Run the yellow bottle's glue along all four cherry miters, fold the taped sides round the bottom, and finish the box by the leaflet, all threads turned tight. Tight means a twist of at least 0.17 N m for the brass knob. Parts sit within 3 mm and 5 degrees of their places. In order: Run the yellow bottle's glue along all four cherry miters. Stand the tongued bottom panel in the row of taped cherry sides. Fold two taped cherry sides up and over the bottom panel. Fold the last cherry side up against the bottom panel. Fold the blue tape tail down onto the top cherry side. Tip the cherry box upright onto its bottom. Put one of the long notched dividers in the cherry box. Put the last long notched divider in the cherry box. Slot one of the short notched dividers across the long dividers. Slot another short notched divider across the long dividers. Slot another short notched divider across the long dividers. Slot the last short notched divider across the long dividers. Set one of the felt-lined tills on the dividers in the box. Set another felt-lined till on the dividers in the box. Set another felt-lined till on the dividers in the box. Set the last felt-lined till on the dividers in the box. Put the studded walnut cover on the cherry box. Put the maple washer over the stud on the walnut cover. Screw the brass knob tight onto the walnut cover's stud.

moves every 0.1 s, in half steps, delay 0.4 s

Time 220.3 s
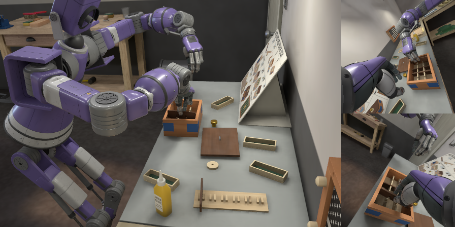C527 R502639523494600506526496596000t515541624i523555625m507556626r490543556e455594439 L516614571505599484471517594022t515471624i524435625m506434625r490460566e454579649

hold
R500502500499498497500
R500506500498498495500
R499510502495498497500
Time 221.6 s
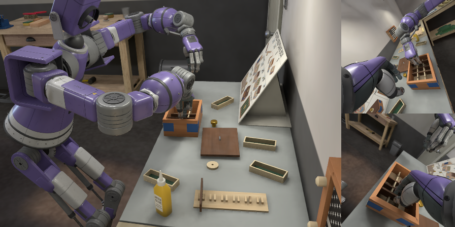C527 R502645523494600497520504598001t515540624i524556625m506556625r490543556e457595442 L516614571505599484471517594022t515471624i524435625m506434625r490460566e454579649

R500500504i500504500m500503500r500499505
R501500503i500502500r500499505
Rr500499505
Rr500499505
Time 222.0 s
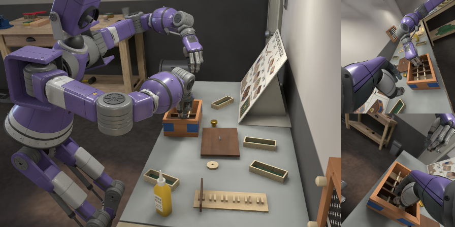C527 R502646523494600497520504598005t515538625i523558625m507558626r490543556e457595442 L516614571505599484471517594022t515471624i524435625m506434625r490460566e454579649

Rr500499505
hold
R500498500
R500492500499504497500
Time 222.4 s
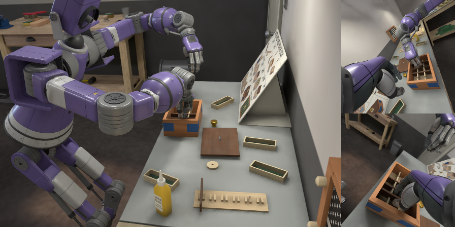C527 R502646524494600497520504598014t515533625i523561625m507561626r490541561e457595443 L516614571505599484471517594022t515471624i524435625m506434625r490460566e454579649

R499484502500508496500e496482491
R500480504502516492500
R500480504505524491500t500497500i500502500m500502500
R499488502504548493500t500493500i500507500m500507500
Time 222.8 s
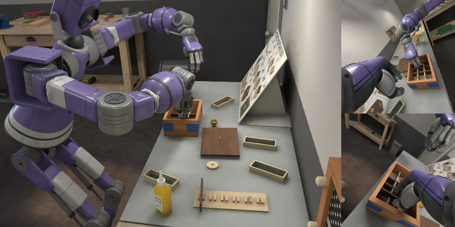C527 R502645524494600497520504598014t515533625i523561625m507561626r490540566e457595442 L516614571505599484471517594022t515471624i524435625m506434625r490460566e454579649

R500496500499572497500t500493500e490500488
R499500502498588499500e496542503
R499502502500604500500e505566521
R502500501501612498500
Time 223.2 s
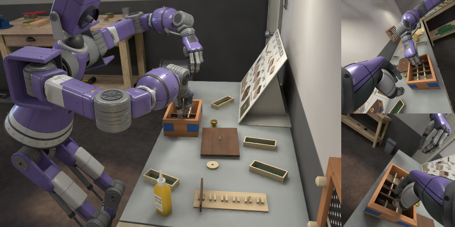C527 R502642524499600499531501595015t515532625i523561625m507562626r490540566e456592440 L516614571505599484471517594022t515471624i524435625m506434625r490460566e454579649

R502498501501616498500
R502500501500596500500
R502504501498552504500
R501510498497516505500
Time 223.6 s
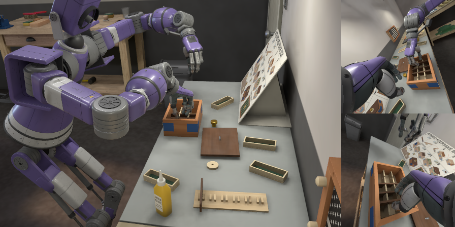C527 R502642524499600499580501561028t515526625i523568625m507568626r490540566e455598440 L516614571505599484471517594022t515471624i524435625m506434625r490460566e454579649

R498512499
R498516499
R500518500
R501516498
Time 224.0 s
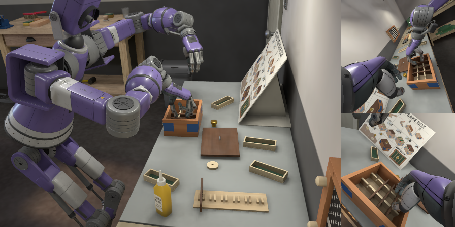C527 R502642525499600500600501502028t515525625i523568625m507568626r490540566e461602450 L516614571505599484471517594022t515471624i524435625m506434625r490460566e454579649

R498516499m500501500
R498514499
hold
hold
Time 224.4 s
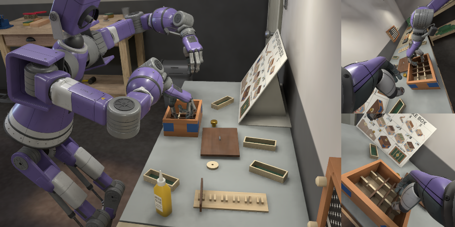C527 R502644524498600499600502500028t515526625i523568625m506568625r490540566e461604451 L516614571505599484471517594022t515471624i524435625m506434625r490460566e454579649

R499466497e505476498
R501428489t500504500i500499501m500498501e507454490
R504420457501500498500t500506500i500496500m500495500
R505444420501502498500i500495500
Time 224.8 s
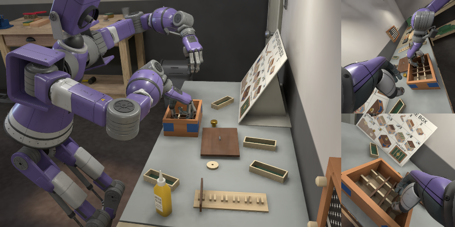C527 R502646524498600499600502500028t515525625i523568625m506568625r490540566e460605451 L516614571505599484471517594022t515471624i524435625m506434625r490460566e454579649

R508460396500504496500t500501500i500498500m500499500
R509474390500504496500t501507498i500496499m500496499r500500499
R510482388500504496500t500502500i500498500m500498500r500500501e428486422
R508488389500504496500t500505499i500497499m500497499r500499500e427486433
